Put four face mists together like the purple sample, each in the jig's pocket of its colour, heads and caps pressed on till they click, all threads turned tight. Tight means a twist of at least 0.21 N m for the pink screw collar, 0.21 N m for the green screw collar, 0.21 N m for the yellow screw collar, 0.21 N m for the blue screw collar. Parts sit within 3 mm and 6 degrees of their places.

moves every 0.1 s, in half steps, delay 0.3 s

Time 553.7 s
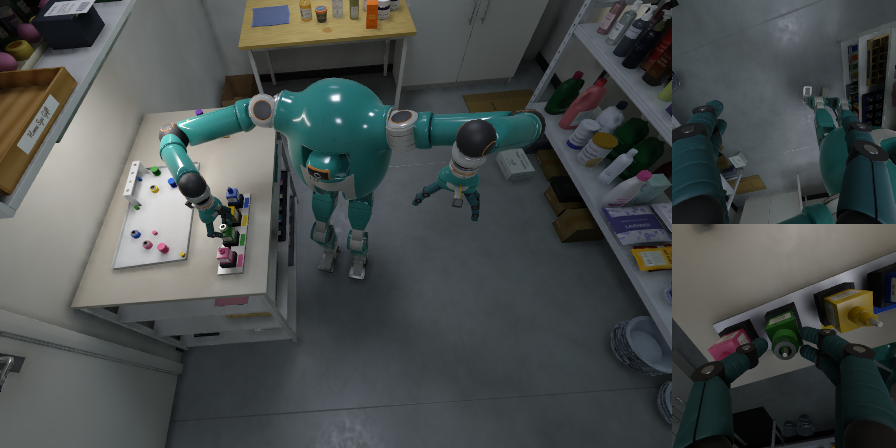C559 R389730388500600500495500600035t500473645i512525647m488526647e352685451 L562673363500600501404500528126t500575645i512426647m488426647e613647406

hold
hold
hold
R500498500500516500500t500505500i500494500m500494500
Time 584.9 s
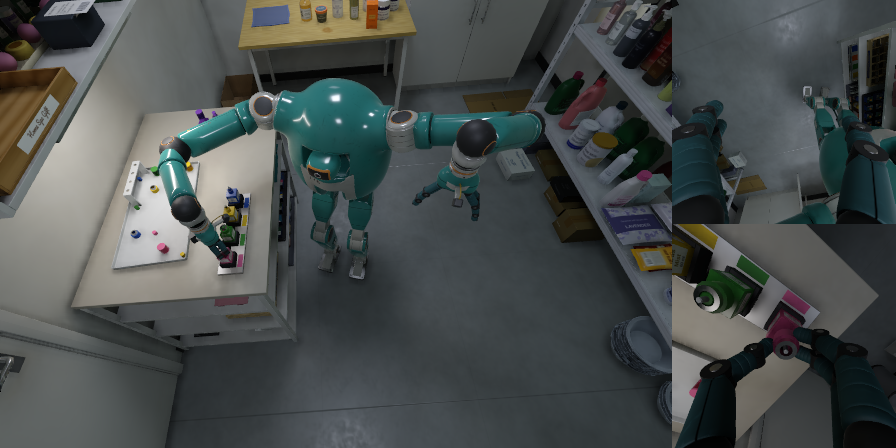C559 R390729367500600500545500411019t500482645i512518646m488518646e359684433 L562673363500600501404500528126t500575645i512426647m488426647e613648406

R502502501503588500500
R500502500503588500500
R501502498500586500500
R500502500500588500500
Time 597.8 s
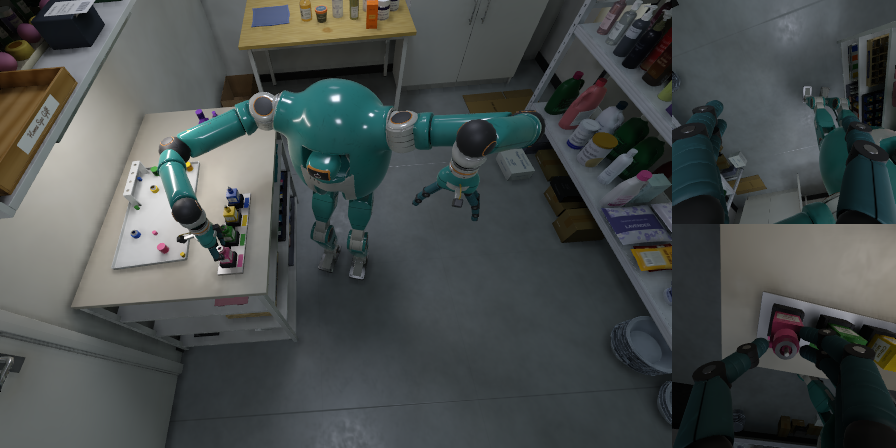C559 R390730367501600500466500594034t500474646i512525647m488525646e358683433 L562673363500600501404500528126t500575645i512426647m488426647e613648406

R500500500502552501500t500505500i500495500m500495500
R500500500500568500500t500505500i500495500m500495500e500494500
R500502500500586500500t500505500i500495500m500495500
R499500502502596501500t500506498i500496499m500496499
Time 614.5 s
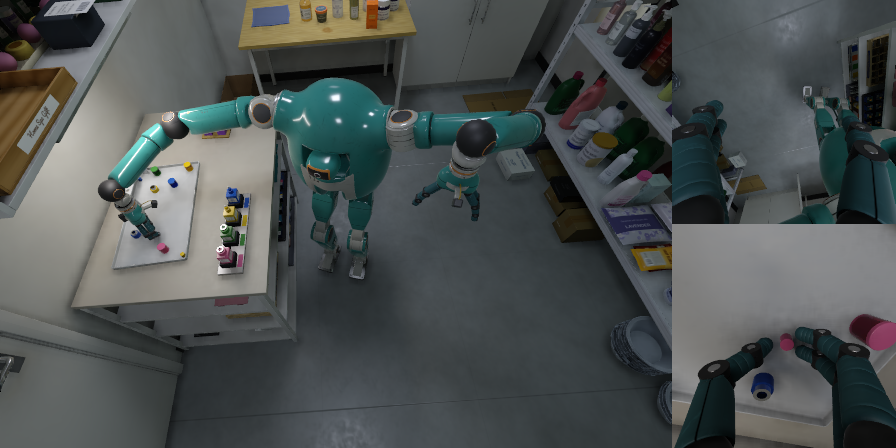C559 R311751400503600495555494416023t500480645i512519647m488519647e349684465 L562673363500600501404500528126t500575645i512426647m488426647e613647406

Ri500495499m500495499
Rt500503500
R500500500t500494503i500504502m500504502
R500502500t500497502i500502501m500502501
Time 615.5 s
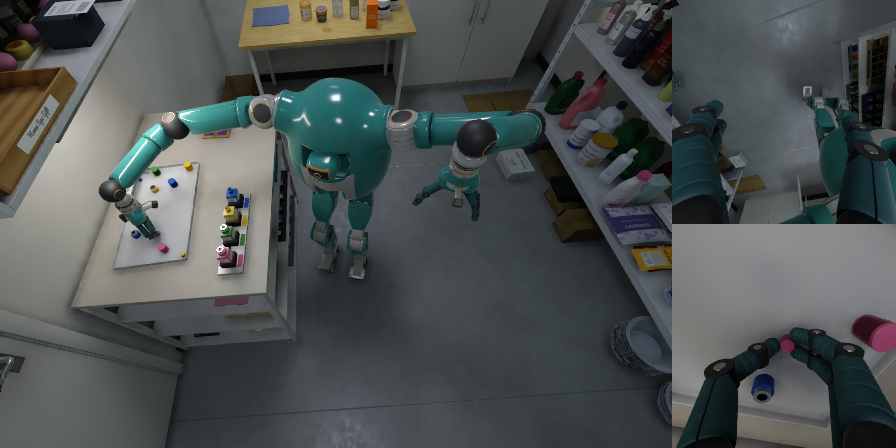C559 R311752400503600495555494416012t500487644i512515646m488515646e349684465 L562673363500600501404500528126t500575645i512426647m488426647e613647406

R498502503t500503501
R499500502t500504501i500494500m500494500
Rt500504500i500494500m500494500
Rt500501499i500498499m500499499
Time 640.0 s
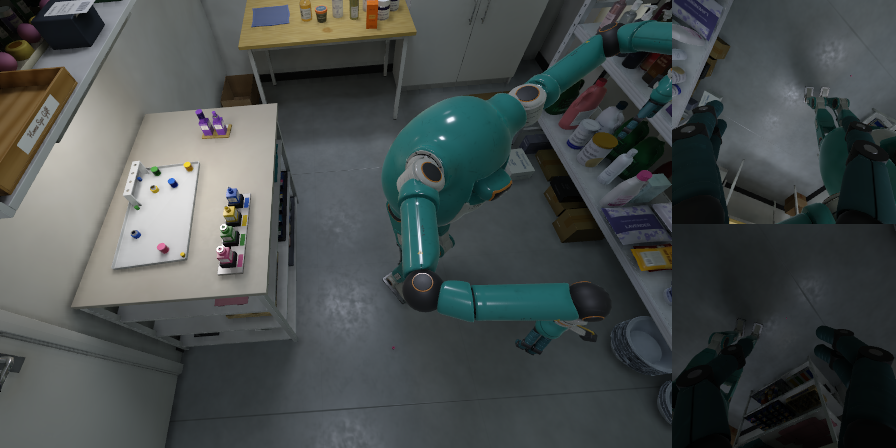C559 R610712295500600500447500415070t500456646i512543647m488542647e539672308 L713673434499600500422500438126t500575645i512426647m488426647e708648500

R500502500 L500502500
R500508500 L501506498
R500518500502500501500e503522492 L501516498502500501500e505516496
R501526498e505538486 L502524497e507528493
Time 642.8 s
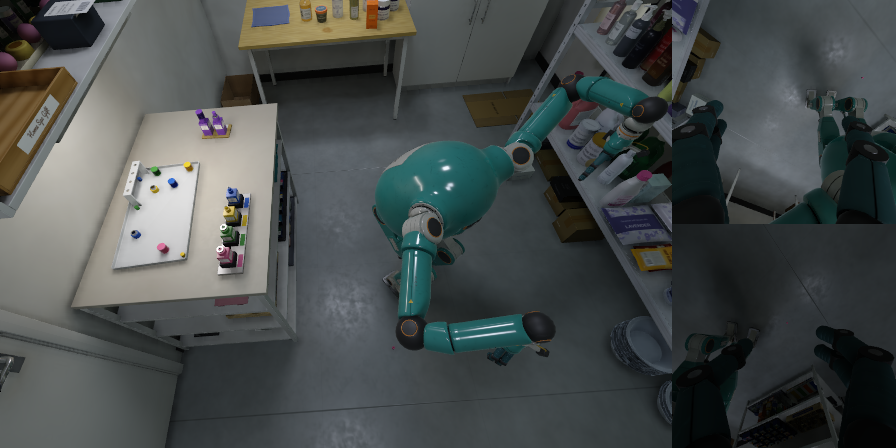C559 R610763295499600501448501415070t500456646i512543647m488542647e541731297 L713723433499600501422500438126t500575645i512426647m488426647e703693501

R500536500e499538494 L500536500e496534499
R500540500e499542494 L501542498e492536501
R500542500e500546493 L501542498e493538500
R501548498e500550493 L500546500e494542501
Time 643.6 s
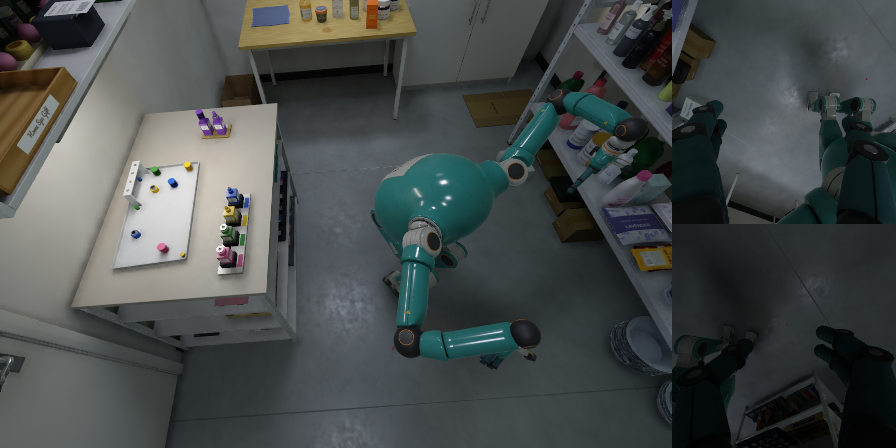C559 R610780295499600501447501415070t500456646i512543647m488542647e541749295 L713741433499600501422500438126t500575645i512426647m488426647e700709501

R500542500e500546493 L500542500e496544499
R500540500e500546493 L500542500e496544499
R500540500e501544491 L500540500e497544498
R502540501e501544491 L500540500e495544497
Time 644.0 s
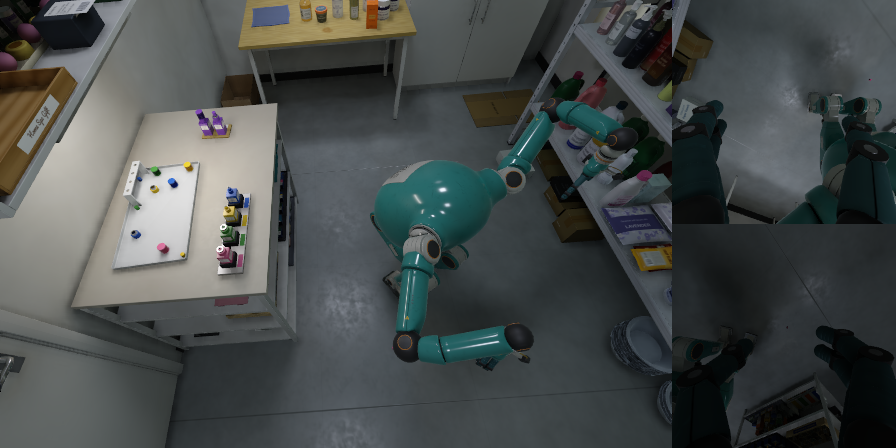C559 R610788295499600501447500415070t500456646i512543647m488542647e542759293 L713749433499600501422500438126t500575645i512426647m488426647e699718501

R500538500e501544491 L500540500e497546498
R500540500e500544493 L500540500e497548498
R500538500e501544491 L500538500e497548498
R500538500498500499500e501546491 L499540502e497550498
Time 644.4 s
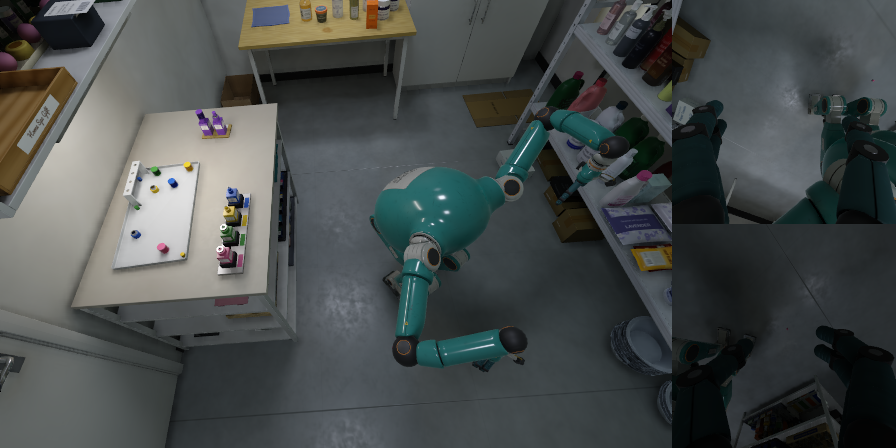C559 R610797295499600501447500415070t500456646i512543647m488542647e542769291 L713758433499600501422500438126t500575645i512426647m488426647e699728500

R500538500e501544491 L500540503e500552497
R500534500e501542491 L499534502e501550496
R500526500e503536492 L500526500e501544496
R499520502e502526494 L500522500498500499500e501534498
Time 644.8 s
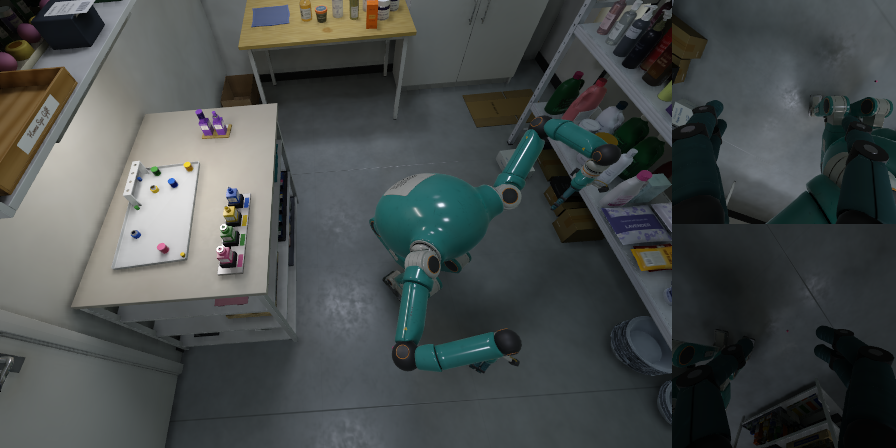C559 R610807295500600500447500415070t500456646i512543647m488542647e542779289 L713768433499600501422500438126t500575645i512426647m488426647e698739500

R499516502e500516497 L499516502e502522501
Re497508500 L499510502e502512501
R500506500 Le503506500
hold
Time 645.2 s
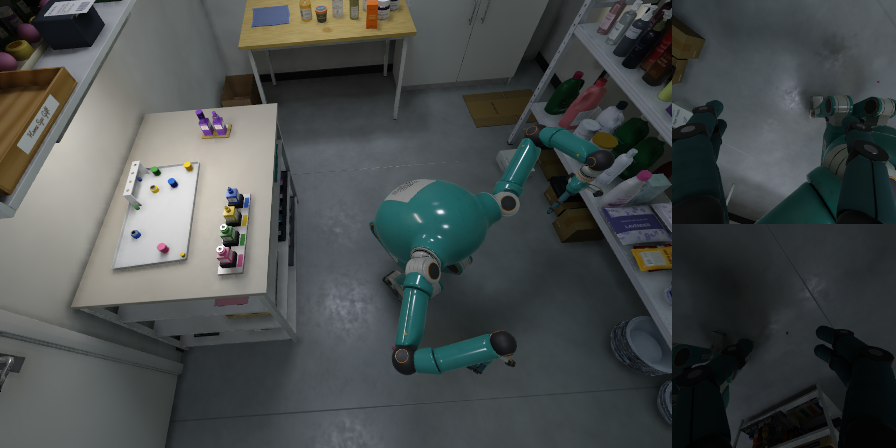C559 R610811295500600500447500415070t500456646i512543647m488542647e543784288 L713772434500600500422500438126t500575645i512426647m488426647e698746499

R500502500
hold
L500502500
hold
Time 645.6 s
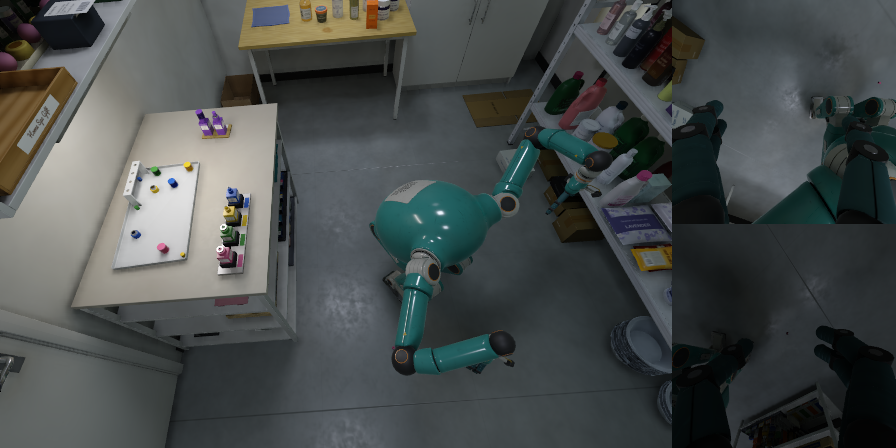C559 R610812295500600500447500415070t500456646i512543647m488542647e543785288 L713773434499600500422500438126t500575645i512426647m488426647e699747499

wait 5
R491520506t500506500i500494500m500494500e474488509
R479544512t500512500i500488500m500488500e450478519
R467566518t500512500i500488500m500488500e433472529
R458584524t500512500i500488500m500488500e430472536
R450598529498502499500t500502500i500498500m500499500e430458543
R448606532t500504499i500496499m500497499
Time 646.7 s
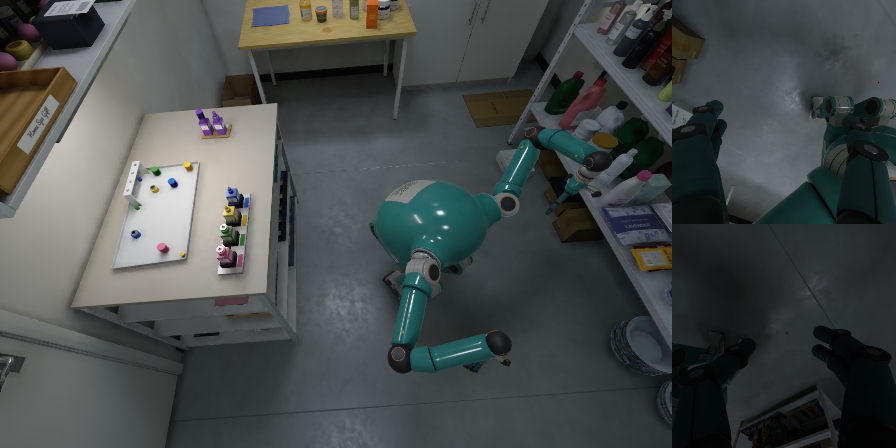C559 R607818297500600500448500415054t500464646i512536647m488535647e534781292 L713773434499600500422500438126t500575645i512426647m488426647e699747499

R445610532497500500500t500505500i500494500m500495500
R445610532i500495500m500495500
R452596530i500496500m500496500
R460584525t500503499i500497499
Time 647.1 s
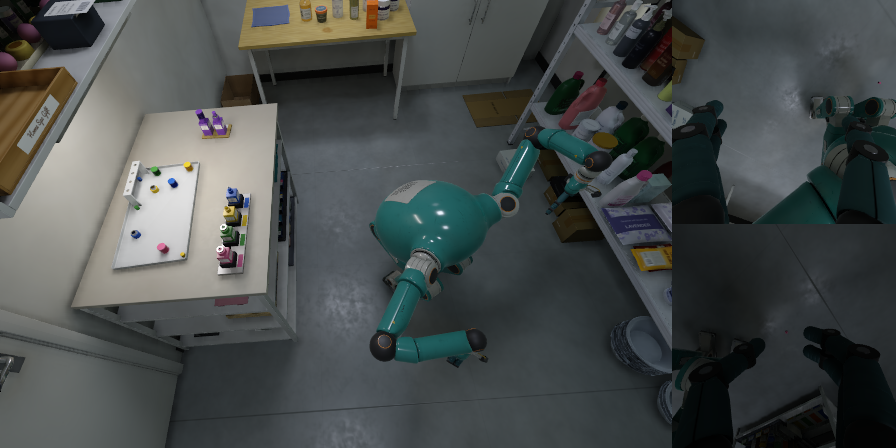C559 R594843304499600498447498415038t500472645i512527647m488528646e522770300 L713773434499600500422500438126t500575645i512426647m488426647e699747499

R464578523t500501500i500498500m500498500
R459586527499500502500i500499500
R450598529e482560502
R448608532
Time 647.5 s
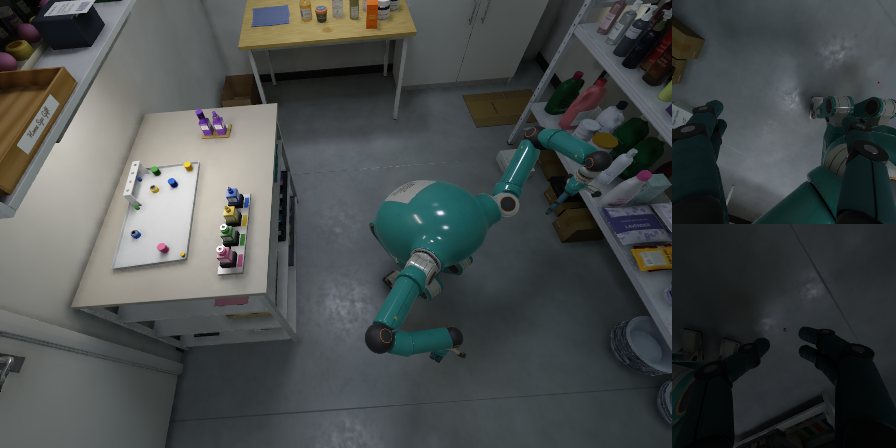C559 R586861309499600498448498415031t500476645i512523646m488524646e520769302 L713773434499600500422500438126t500575645i512426647m488426647e699747499

R445610532
R444612534497500500500
R444612534
R447612533
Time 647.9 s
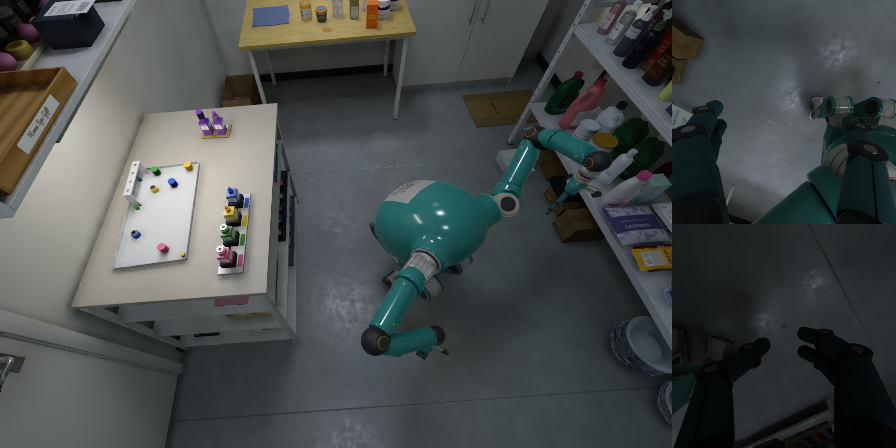C559 R574885316499600498448498415030t500476646i512523646m488523646e515784303 L713773434499600500422500438126t500575645i512426647m488426647e699747499

R448612532499500502500e474584543
R453614528e482584546
R460618525497500500500e489584546
R468622521
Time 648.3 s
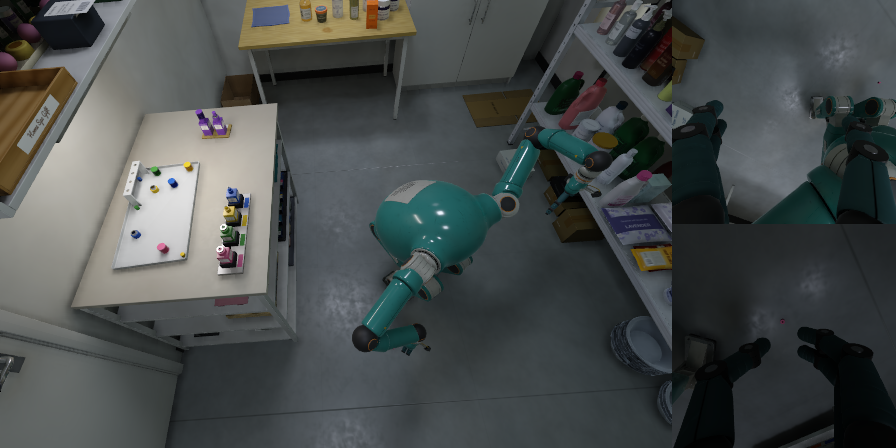C559 R564907322499600497447497415030t500476646i512523646m488523646e508803311 L713773434499600500422500438126t500575645i512426647m488426647e699747499

R477624515
R485618511
R494606505e529576535
R496582502e530558524
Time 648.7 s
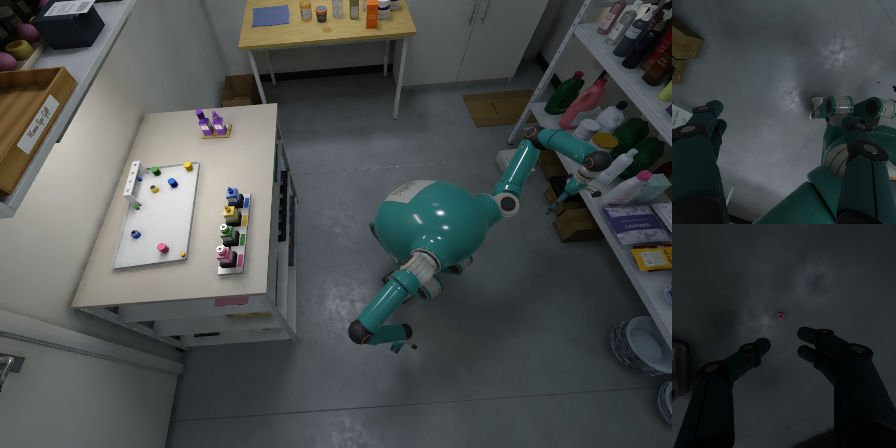C559 R555937327498600496447496415030t500476646i512523646m488523646e508822322 L713773434499600500422500438126t500575645i512426647m488426647e699747499

R500556500e523540516
R500530500e513522509
hold
hold
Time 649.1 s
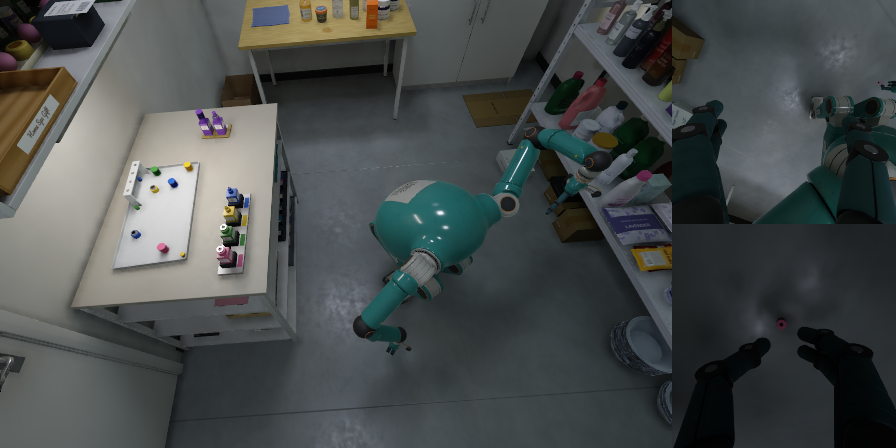C559 R553954328498600496447496415030t500476646i512523646m488523646e513836328 L713773434499600500422500438126t500575645i512426647m488426647e699747499

hold
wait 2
R508514499499500502500t500503500i500498500m500498500
R516530499t500505500i500495500m500495500
R513538499t500505500
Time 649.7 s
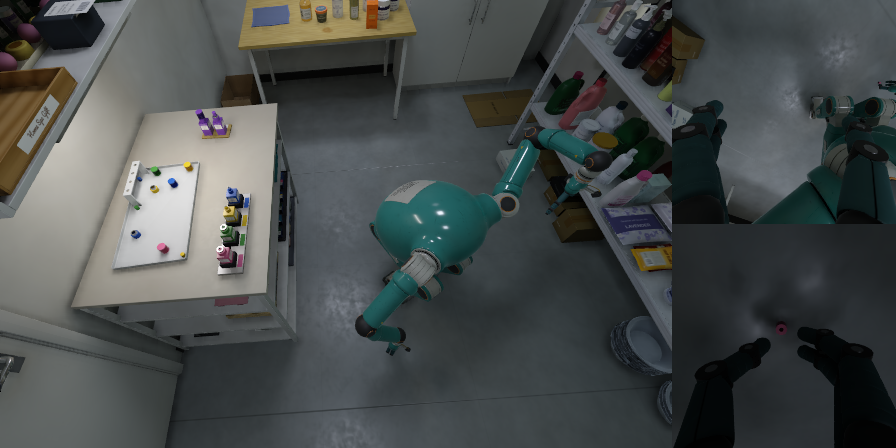C559 R554957328498600496447496415030t500476646i512523646m488523646e514836329 L713773434499600500422500438126t500575645i512426647m488426647e699747499

R504534498t500501500i500499500m500499500
R500520500t500505498i500497499m500497499
Rt500501500i500498500m500498500
Rt500503500i500498500m500498500
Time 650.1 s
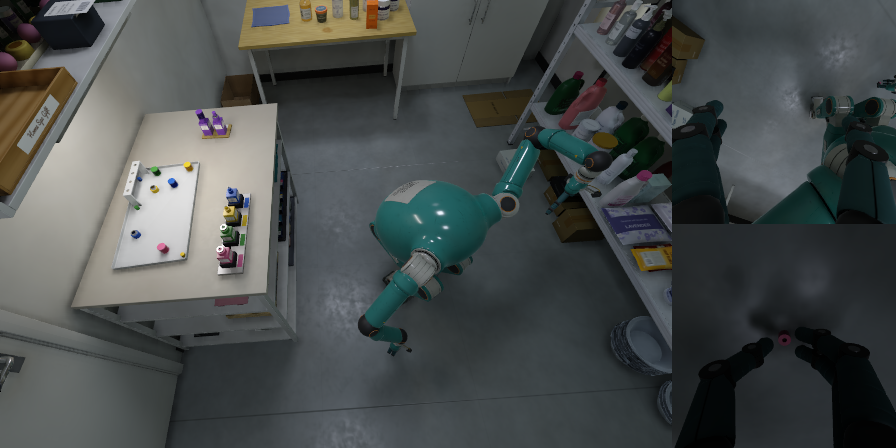C559 R555963328497600496447495415021t500481646i512519646m488519646e518842331 L713773434499600500422500438126t500575645i512426647m488426647e699747499

R500500500t500505499i500496499m500497499
Rt500499500i500500501m500500501
R500502500i500501501m500500501
R500504500
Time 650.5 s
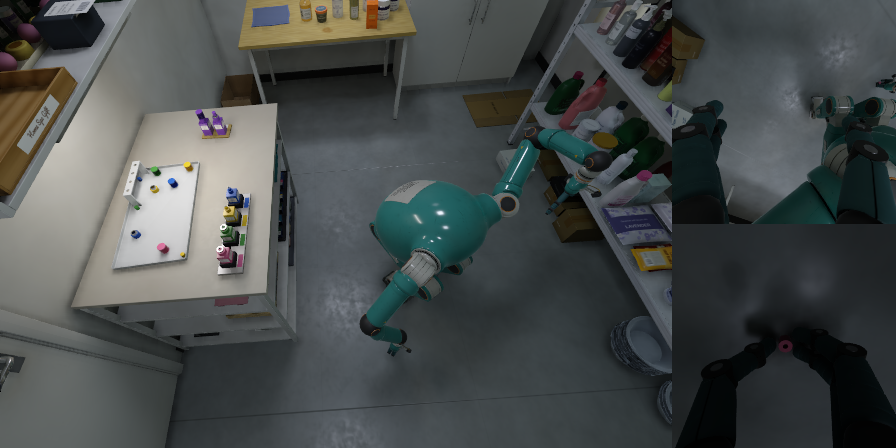C559 R556965328497600496447495415017t500483645i512517646m488517646e519843331 L713773434499600500422500438126t500575645i512426647m488426647e699747499

hold
hold
hold
R500502500
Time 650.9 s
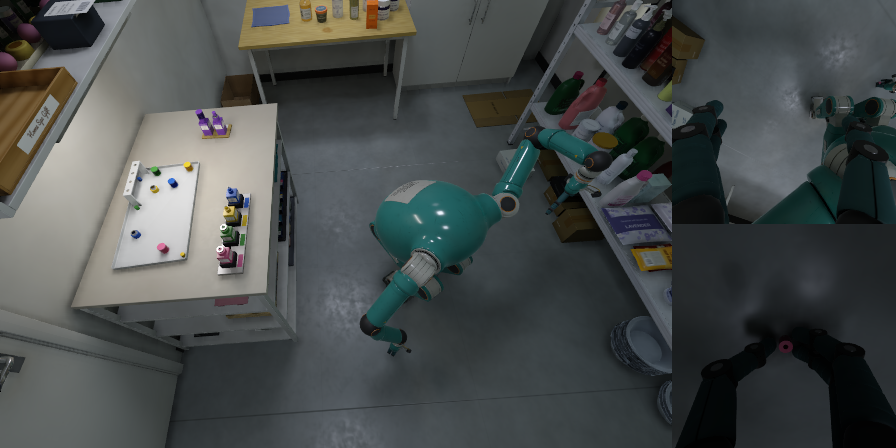C559 R556965328497600496447495415018t500482645i512517647m488517647e519843331 L713773434499600500422500438126t500575645i512426647m488426647e699747499

R500504500
hold
Rt500499501
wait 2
R500500500t500504501i500494500m500494500
R500498500
Rt500505500i500494499m500494499
Rt500506500i500494500m500494500
Rt500506500i500494500m500494500
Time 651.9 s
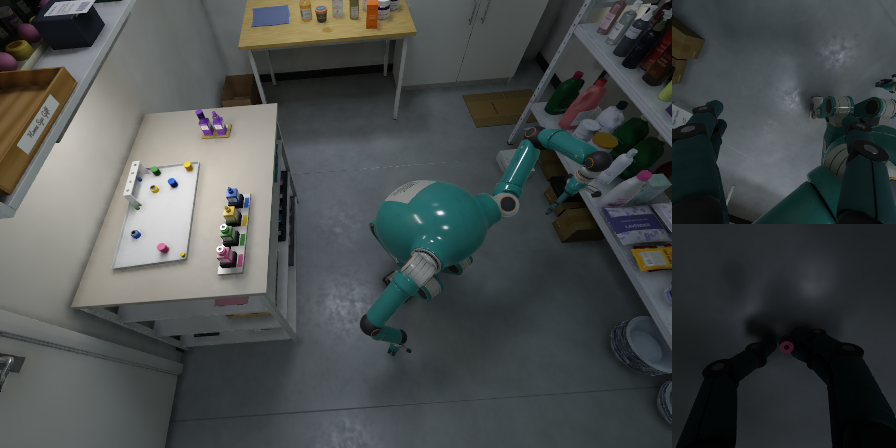C559 R556965328497600496447495415010t500486646i512512647m488512647e519843331 L713773434499600500422500438126t500575645i512426647m488426647e699747499

Rt500502499i500499499m500499499
Rt500504498i500497498m500497498
Rt500504497
Rt500506498i500495499m500495499
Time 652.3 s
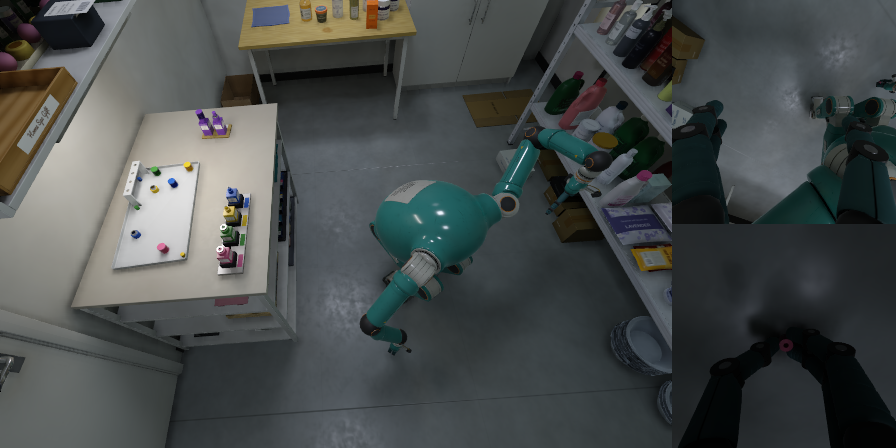C559 R556965328497600496447495415006t500487647i512510648m488510648e519843331 L713773434499600500422500438126t500575645i512426647m488426647e699747499

hold
hold
hold
R500482500
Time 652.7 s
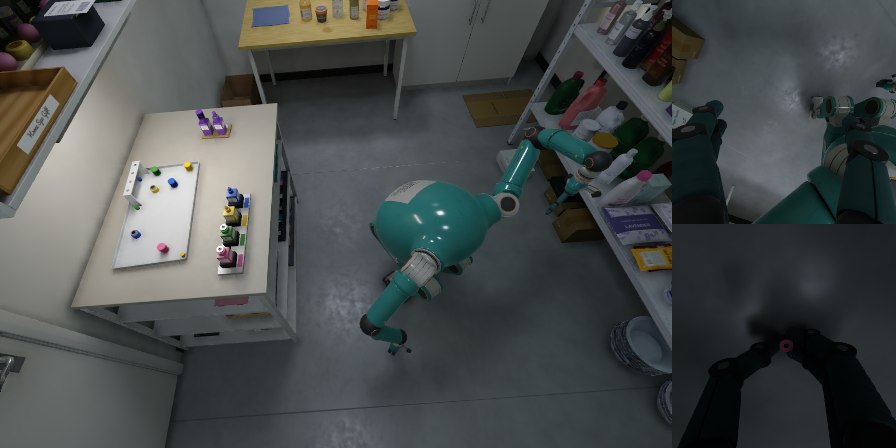C559 R556965328497600496447495415005t500488646i512510647m488510647e519843332 L713773434499600500422500438126t500575645i512426647m488426647e699747499

R500462500
R502436497e473456476
R505414496e469442468
R510396493e468432462
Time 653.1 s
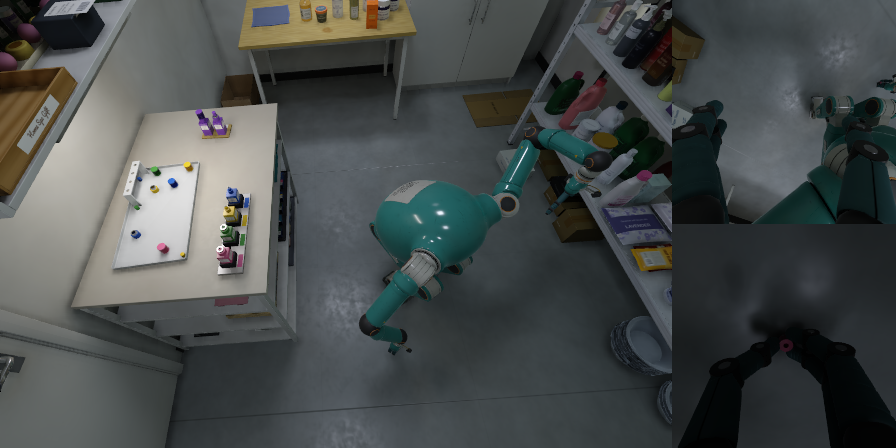C559 R556961328497600495447495415005t500488646i512510647m488509647e517840331 L713773434499600500422500438126t500575645i512426647m488426647e699747499

R519388491e473430459
R525384486e482428456
R532384483e492428455
R537388479e502432455
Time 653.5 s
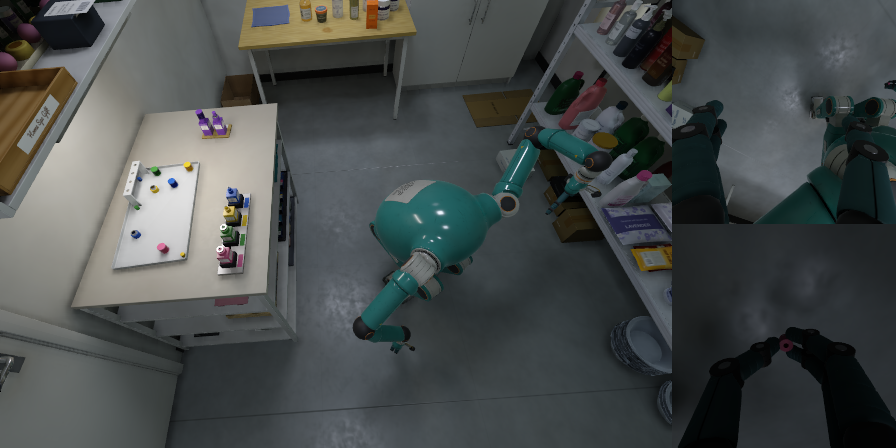C559 R558940327497600495447494415005t500488646i512510647m488509647e510826323 L713773434499600500422500438126t500575645i512426647m488426647e699747499

R543390477e510436455
R546392474e515438459
R546392474e522436459
R545394475e522434462
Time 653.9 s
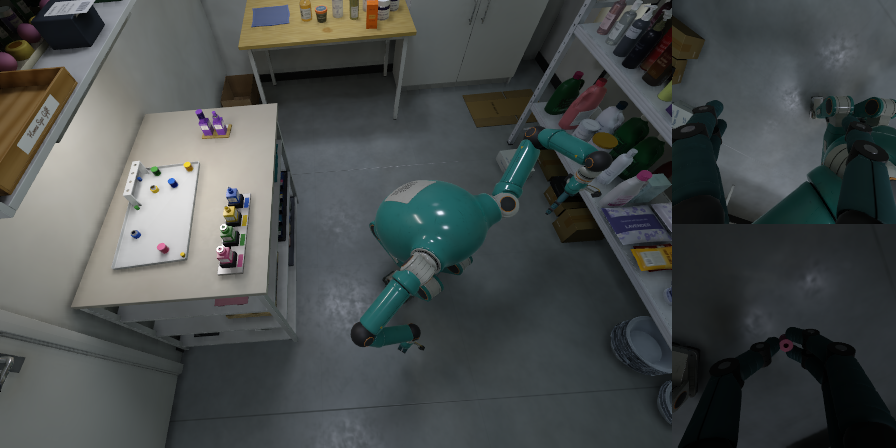C559 R566915323497600495447494415005t500488646i512510647m488509647e510811313 L713773434499600500422500438126t500575645i512426647m488426647e699747499

R546392474e524434466
R546394474e524434470
R545396475
R536416481e509470491
